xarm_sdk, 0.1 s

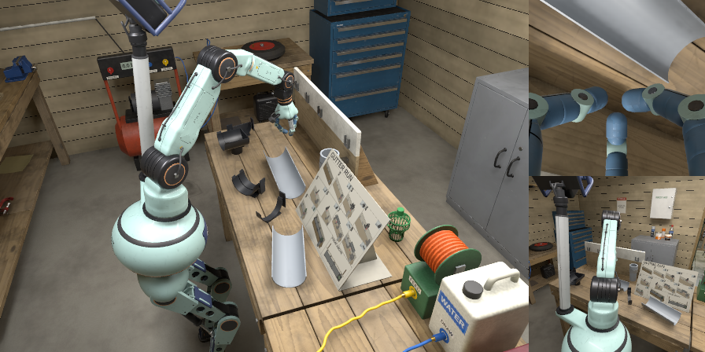R 492 298 213, 11 8 -99, -4 100 8, 14, tips 0 -17 143, 12 7 141, -12 7 141. Base. Camera 54 -1153 1068, 17 80 -58, 96 -26 -6
arm.set_servo_cartesian([492.5, 297.8, 212.6, 175.3, 6.6, -178.1])
arm.set_gripper_position(84)
arm.move_thumb(0.0, -17.2, 142.6)
arm.move_index(11.9, 6.8, 141.3)
arm.move_middle(-12.2, 7.0, 141.2)
base.move(0.0, 0.0, 0.0)

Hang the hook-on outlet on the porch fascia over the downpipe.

arm.set_servo_cartesian([469.4, 338.0, 210.6, 175.3, 6.6, -162.6])
arm.set_gripper_position(169)
arm.move_thumb(0.0, -26.2, 146.6)
arm.move_index(22.9, 12.8, 146.3)
arm.move_middle(-23.3, 13.0, 146.1)
